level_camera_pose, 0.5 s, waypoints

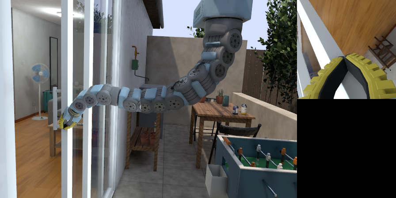R -439 362 1261, -56 72 40, -80 -36 -49, 0. Base. Camera 1327, 1 15 99, 100 -5 0
R390591565444572540420464451000 B500500500

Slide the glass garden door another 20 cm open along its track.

R401591552446574540419466452040 B500500499
